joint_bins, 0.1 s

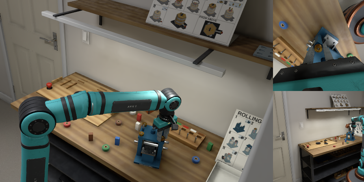R joints 27 2 96 0 82 -102, 607 -283 164, 1 0 -100, -96 27 -1, 30. Base. Camera -253 -735 1014, 68 51 -53, 64 -77 9

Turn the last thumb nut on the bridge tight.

128 128 127 128 128 87 70 128 128 128
